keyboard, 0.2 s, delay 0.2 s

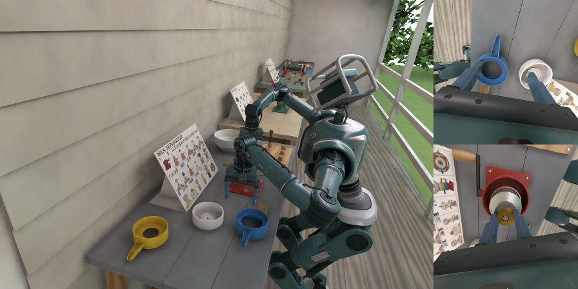R 183 574 1244, 0 100 0, 100 0 5, 31. L 109 574 844, 0 100 0, -94 0 33, 89. Base. Camera 1497, 2 40 92, 100 -4 0

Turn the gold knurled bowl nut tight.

R> x6
